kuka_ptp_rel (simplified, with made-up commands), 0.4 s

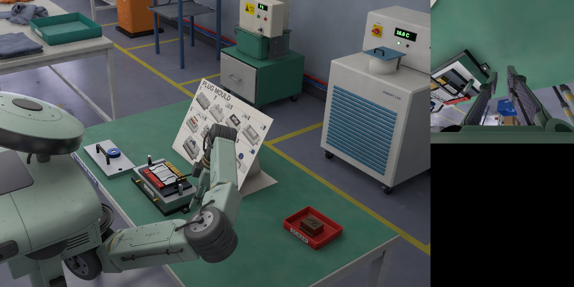R joints 60 114 -74 113 -45 89 85, 588 72 87, -21 23 -95, -48 -87 -11, 19. Torso joints 506. Base. Camera -31 -950 984, 48 72 -50, 83 -56 0

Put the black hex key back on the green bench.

PTP_REL {A1 3.92, A2 -2.54, A3 -8.22, A4 3.28, A5 23.78, A6 -15.26, A7 25.04}
SET_torso({t1 1.0})
